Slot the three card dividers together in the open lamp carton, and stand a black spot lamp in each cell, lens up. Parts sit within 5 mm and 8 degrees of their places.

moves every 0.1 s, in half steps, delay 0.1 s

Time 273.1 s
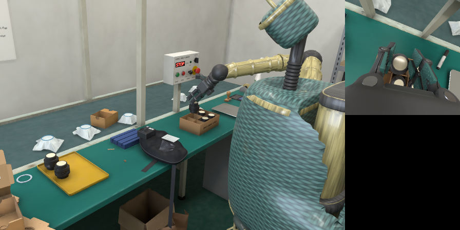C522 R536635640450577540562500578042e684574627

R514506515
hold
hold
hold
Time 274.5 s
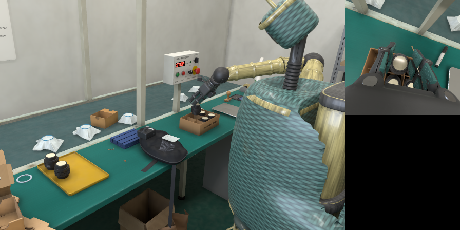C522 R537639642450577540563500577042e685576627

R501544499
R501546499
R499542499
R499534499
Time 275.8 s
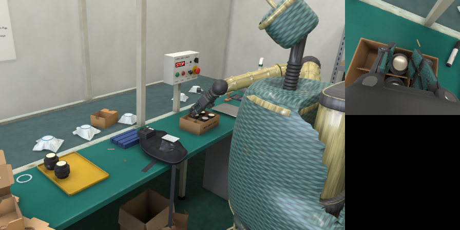C522 R537655642450577540563500577043e682580629

hold
hold
hold
R499474499
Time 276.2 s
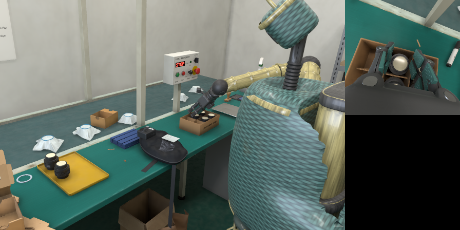C522 R537655642450577540563500577048e682580629

R494448495501500499514
R474442472501498499500
R449448449
R431460436500496500500e423458517
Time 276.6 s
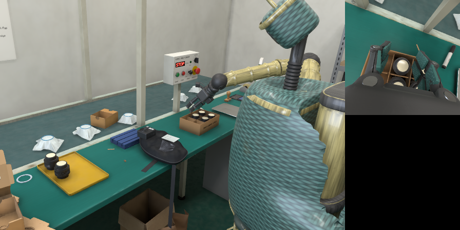C522 R534645638450577540563500578062e681576629

R424470429500496500500e412462520
R422478425500496500500e403462518
R422480425500494500500
R422486425500494500500
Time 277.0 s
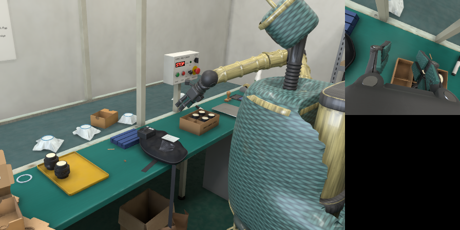C522 R515638620449577539560499580062e656565633

R422490425499496499500
R422496425499496499500
R422498425500494500500e394480499
R422498422499494501500e394488496
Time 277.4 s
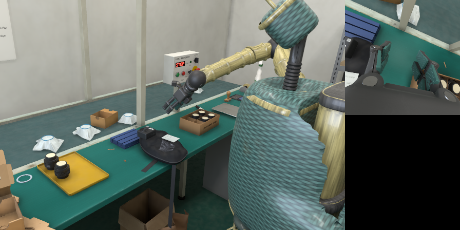C522 R498637603448578537557499582062e632558633

R422498425499494501500
R421500424500494500500
R422500422500494500500
R424500423
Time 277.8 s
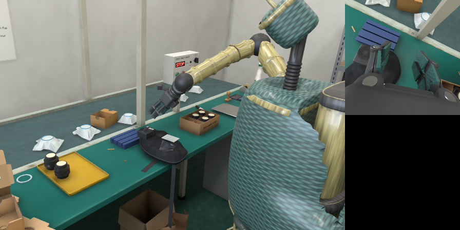C522 R483637588447578534554499584062e613555631

R424500423500496500500
R422500425500494500500
R422498425499494501500e407500465
R422498425499494501500e407506463
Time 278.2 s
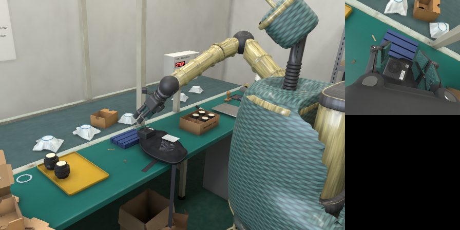C522 R466637571447578532551499586062e590552623

R422500425500494500500e407506457
R422502422500494500500
R424502423
R424504426499496501500
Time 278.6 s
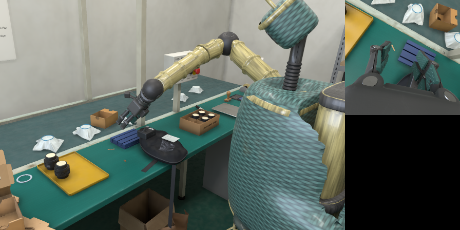C522 R447638552446578530548500588062e564553610

R422506425500494500500
R422510425501494501500
R424512423500494503500
R425514425499494501500
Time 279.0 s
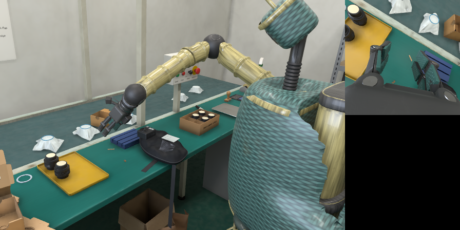C522 R432640537445578528545499589062e550555600

R425514428500494500500
R424514426500494500500
R424514426
R425514428500496503500
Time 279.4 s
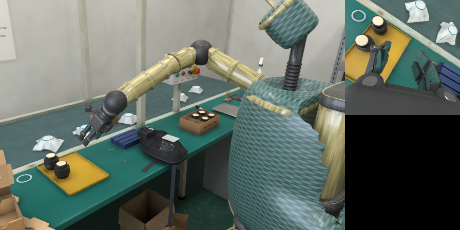C522 R413643518445579526542499591062e530562581

R425514428500494503500
R427514429500494500500
R431514436500494500500
R448510450
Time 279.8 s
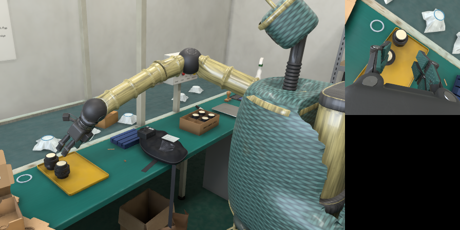C522 R397647502444580524538499593062e518569565

R466504469500498503500
R485500487
R497500497
hold
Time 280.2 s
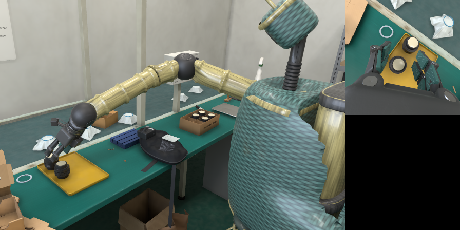C522 R393647498443579523537499593062e515571559

hold
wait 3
R500500503
hold
hold
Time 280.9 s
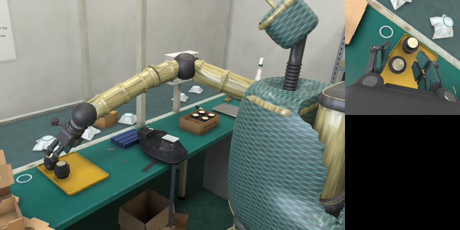C522 R393647498443579523537500593062e515571560

hold
R501516499
R501534496
R501540496
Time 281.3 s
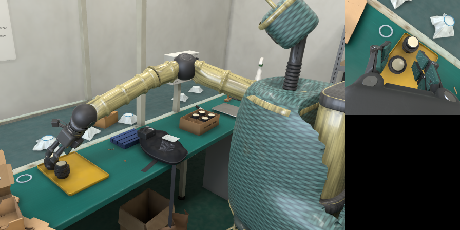C522 R393651498443579523537500593062e515573560

R501532499
R501516501
R500504500
hold
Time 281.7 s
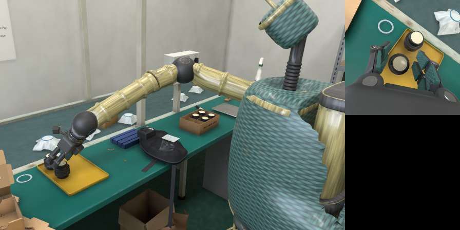C522 R393655498443579523537500593062e514575559

R500500500500500500470
hold
hold
hold
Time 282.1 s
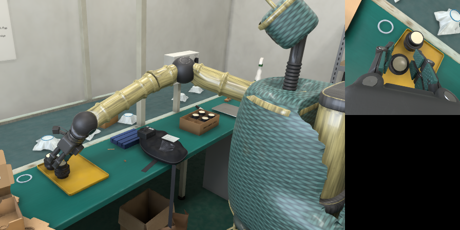C522 R393656498443579523537500593042e514576559

hold
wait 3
R501474499
R501446499
R503420503
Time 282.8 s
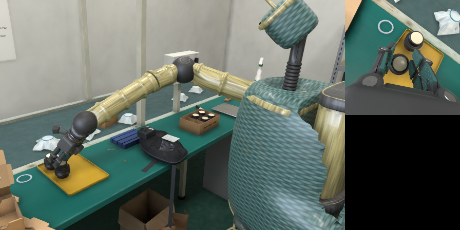C522 R393652497443579523537500593042e515573560

R509410508
R533424527500506500500
R558446546500512500500
R574464561500516500500
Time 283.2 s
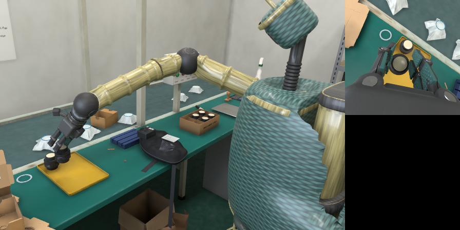C522 R398635502443579525540500592042e521562566

R582478568499518499500
R584486568500518497500
R584486568500518497500
R584484568501520499500
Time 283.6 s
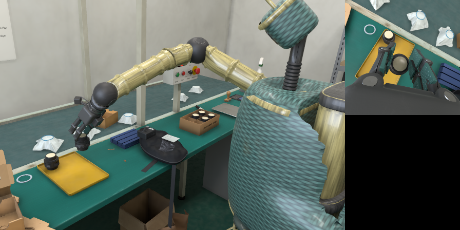C522 R416630516447579531551500586042e533553580

R586486569501520499500
R584486568500518497500
R584486568499518499500e563480556
R586486569500520500500e564480552
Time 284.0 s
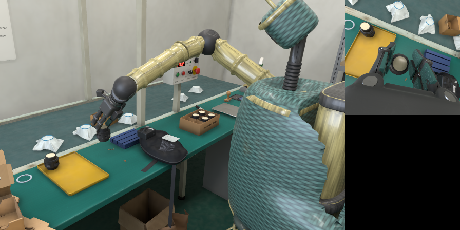C522 R434627531451579538562500578042e547547592

R584488568501518499500e565480547
R584490568500518497500
R584494568500520497500
R587496570501520499500
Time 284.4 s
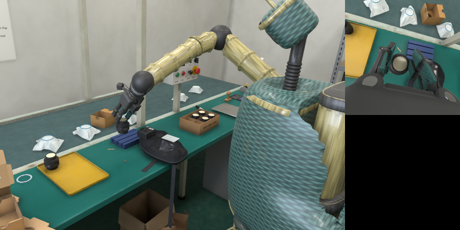C522 R453624547457579544572500569042e562543603

R586498569501518499500
R586500569499518499500
R586502569499518499500
R586502569501520499500e577500540
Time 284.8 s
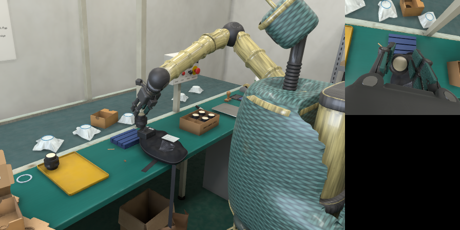C522 R471623562463579549581501559042e579540612

R587500568501520499500
R586502569500518497500
R586500569500518497500
R586500569500518500500
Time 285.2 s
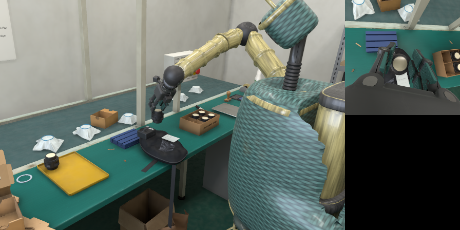C522 R490624578470579554588500548042e598541620

R586502566500518500500e591510528
R587502568500520497500e588514525
R586500569500520497500e592514521
R584504568501518499500e593516519
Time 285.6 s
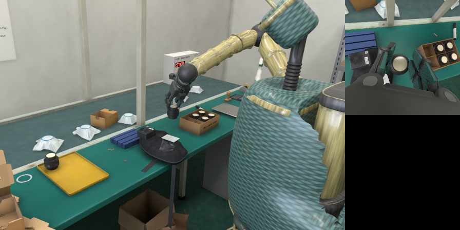C522 R509624593478579557594500535042e619543626

R586510566501518499500e593522516
R584522568500520500500
R581530565500520500500
R575538560501518499500
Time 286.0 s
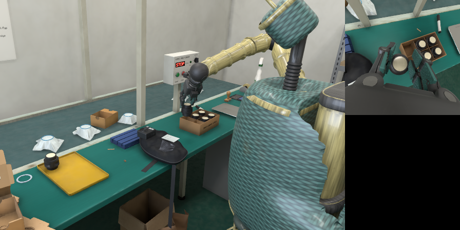C522 R525626606485579560597500524042e634548629

R567542552501516499500
R552536538501514499500
R534526525500510500500
R515512511
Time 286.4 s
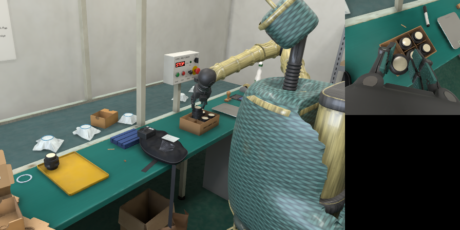C522 R539634618492579561599500512042e649555631

hold
hold
hold
hold
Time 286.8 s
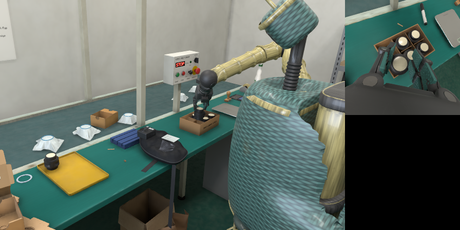C522 R541636619494579561599500510042e650556631

R499510501500498500500
R499522504
R500532503500498500500e495522509
R500540500
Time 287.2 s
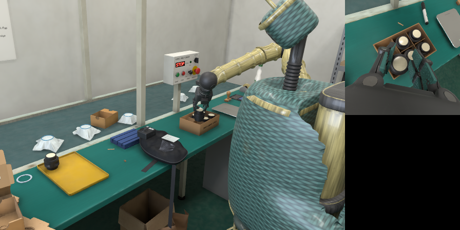C522 R541640620493579561599500511042e650559632

R499546499
R499546499
R500540500
R501536499
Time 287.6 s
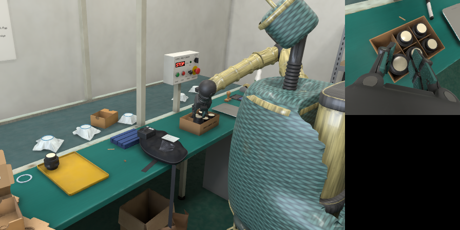C522 R541649620493579561599500512042e647562634

R501528499
R500520497
R499510499
hold
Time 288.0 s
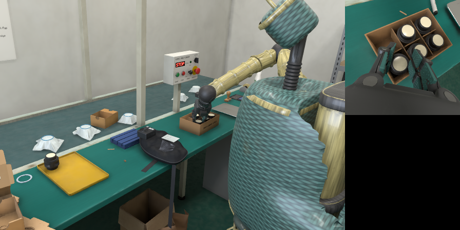C522 R541655620493579561599500512042e645565635

hold
R500500500500500500510
R500500500500500500506
hold
hold
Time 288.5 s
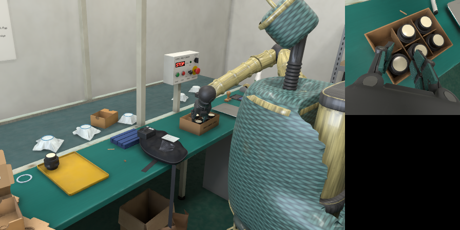C522 R541655620493579561599500512048e645565635

hold
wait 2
R499476499
R496452496500498500514
R474440482500492500500
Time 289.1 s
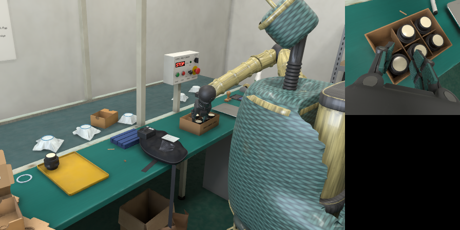C522 R541652620493579561599500512048e647563634

R447442466501488499500
R425454454501482499500e432466492
R417466449501480501500e423476493
R415476445501478501500e419476492
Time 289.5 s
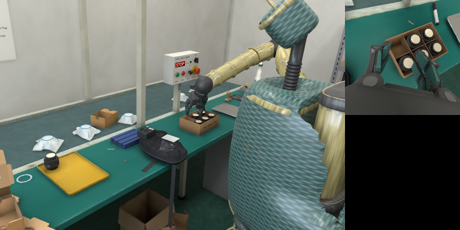C522 R531642613488579561598499521062e638556633

R413482444501476501500e414480488
R409490443501476501500e414484488
R412496442501478501500e414490488
R413498444501478501500
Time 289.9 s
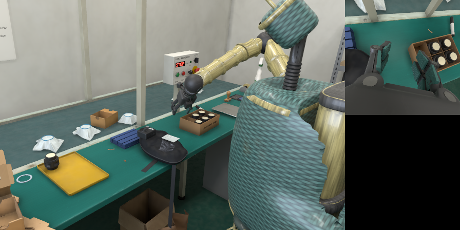C522 R510637599476578558592499539062e614551629

R409498443501476501500
R411500444499476501500
R413502444499476501500
R412500442500476503500
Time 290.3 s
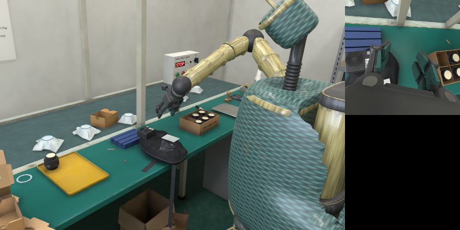C522 R493637588468577555585499552062e600550626

R411500444501478501500
R411500444501478501500e428512478
R411500444500476503500e432514477
R412500445500476503500e435510474
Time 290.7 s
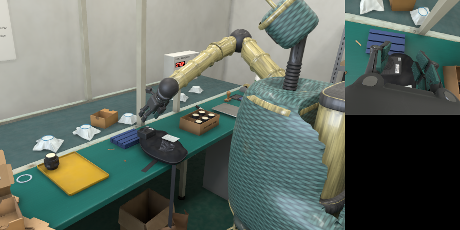C522 R471637573458577548574499567062e579551618

R412498442500476503500
R412500442500478503500
R411504444500478503500
R412504445500476503500
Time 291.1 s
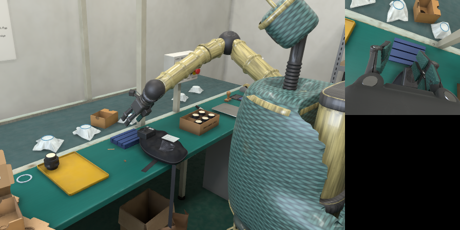C522 R454637562450576541563499578062e568552613

R413504444500476503500
R413508444500476503500
R412510442500478503500
R411512444500478503500
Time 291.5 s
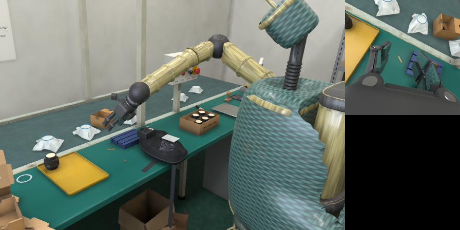C522 R434639549443576532549499587062e554556605

R413514444500476503500
R412514445502476504500
R414512447502476504500
R413514444500476503500
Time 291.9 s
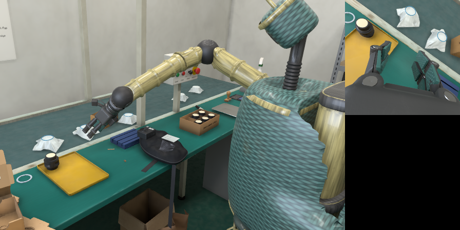C522 R413642535437575521531499595062e538564592

R414514447499478504500
R412514445499478504500
R414514447500478503500
R418514448500478503500
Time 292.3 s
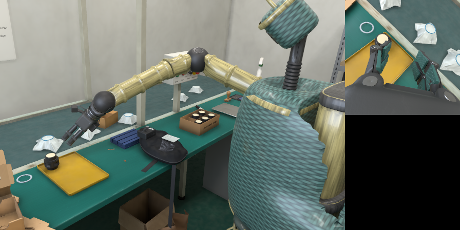C522 R396644524434574511517500599062e529570584

R425512452500480503500
R443510465500484503500
R463506478500490503500
R481502491
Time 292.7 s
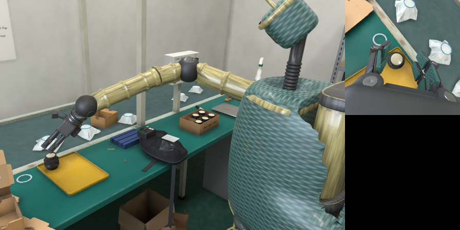C522 R379647512433574501501500600062e519580572

hold
hold
hold
R503516500
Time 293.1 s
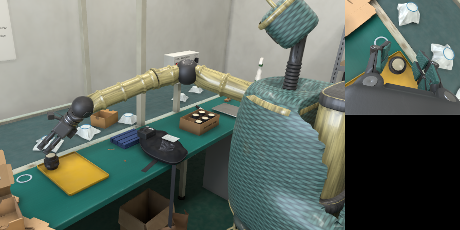C522 R378648511432574500501500600062e518580571

R503532500
R503538500
R501532501
R501516499
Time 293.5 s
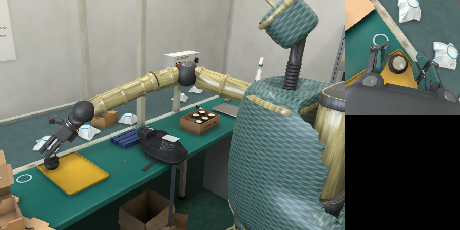C522 R378653511432574501501500600062e518583571

hold
hold
R500500500500500500470
hold
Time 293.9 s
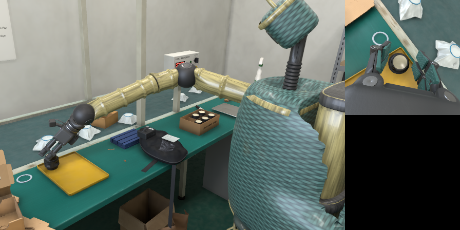C522 R378655511432573501501500600062e518584571

hold
hold
hold
hold
R500474500
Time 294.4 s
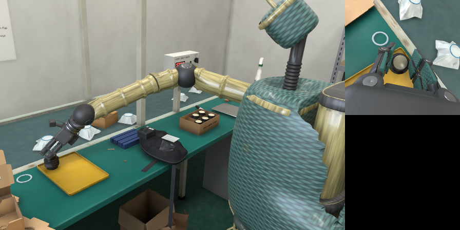C522 R378655511432573501501500600042e518584571

R500446500
R504422501
R512414508
R534424528500498500500
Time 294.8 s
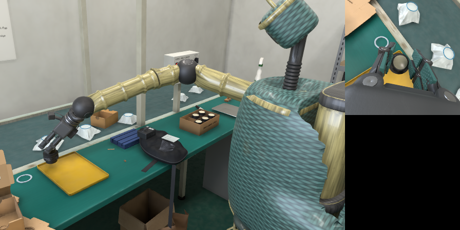C522 R378645511432573501501500600042e519579572

R561446546
R575468560
R581480562500498500500
R586488563499496499500e573486584
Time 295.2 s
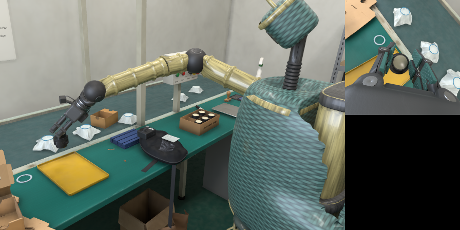C522 R390632521432573500500500600042e529568584

R584486565
R586486566
R586488563501498499500
R586488563
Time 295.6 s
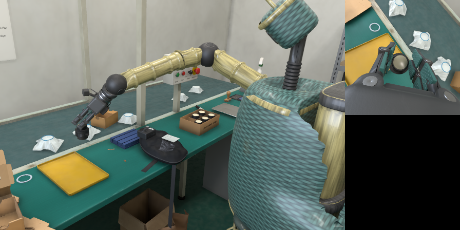C522 R411629537431573499498500600042e551563605

R586488566499498499500
R586486566499498499500
R584488565500498497500
R586490563500498497500e596496551
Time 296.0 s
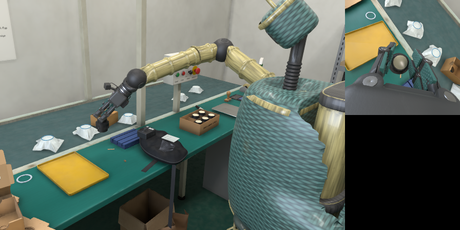C522 R429626551431573498497500600042e571560618

R587492565e600502550
R586494566500498500500e602504545
R584496565500496500500e601506540
R586500566e605506535
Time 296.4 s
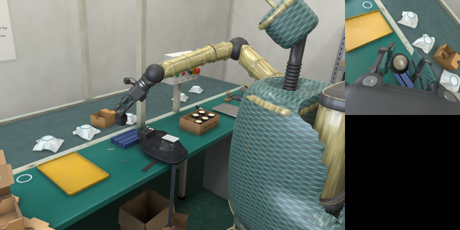C522 R448624566431573497495500600042e593561628

R586502566500498497500e604512531
R586500566
R587500565499498499500
R586500563
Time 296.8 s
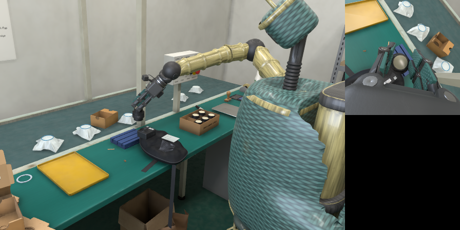C522 R464624578432573496494500600042e611562633

R586502566500498500500
R586502566
R587502565500498497500e611530505
R586502563500498497500
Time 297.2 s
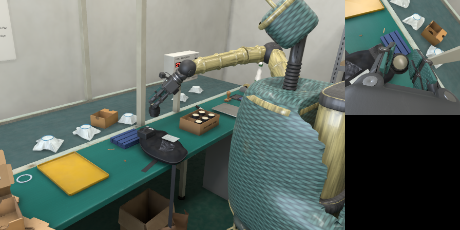C522 R483623593432573495492500600042e635566636

R587504565500498500500
R586508566500498500500
R586514566
R583524564500498497500
